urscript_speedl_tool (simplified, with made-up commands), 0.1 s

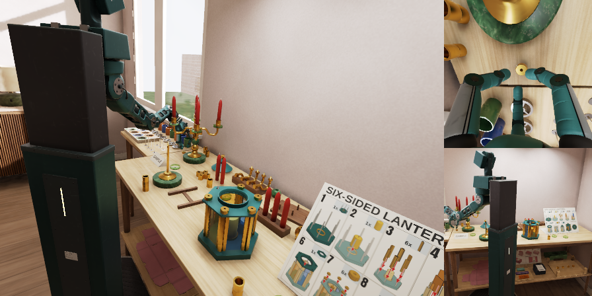R -201 497 1413, 18 98 -4, -98 18 -5, 31, tips 0 -24 152, 20 12 153, -21 12 152. Base. Camera 544, 3 33 95, 100 -9 0

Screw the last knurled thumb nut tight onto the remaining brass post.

speedl(in_tool([0.017, -0.001, 0.000, -0.13, 0.10, -0.06]), a=5)
rq_move(202)
set_thumb([0.000, 0.000, 0.000])
set_index([0.000, 0.000, 0.000])
set_middle([0.000, 0.000, 0.000])
set_base([0.000, 0.000, 0.00])
